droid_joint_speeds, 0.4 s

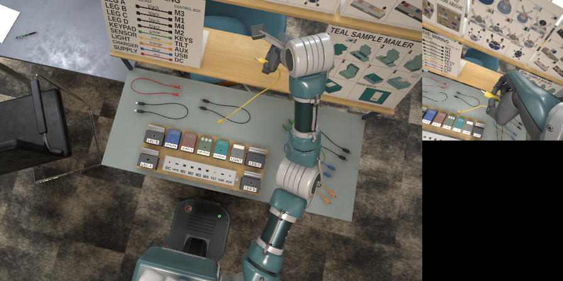R joints 94 13 -32 57 47 -112 38, 665 -88 1485, -18 26 -95, 97 -11 -21, 1, tips 18 35 106, 19 57 108, 6 46 62, -10 44 55, -22 42 50. Torso joints 915. Base. Camera 325 -21 2155, 16 4 -99, 22 -97 -1

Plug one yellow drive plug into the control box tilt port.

[0.00, 0.00, 0.00, 0.01, 0.00, -0.01, 0.01, 1.00, 0.000, 0.000, 0.000, 0.000, 0.000, 0.000, 0.000, 0.000, 0.000, 0.000, 0.000, 0.000, 0.000, 0.000, 0.000, 0.000, 0.000, 0.000, 0.000]
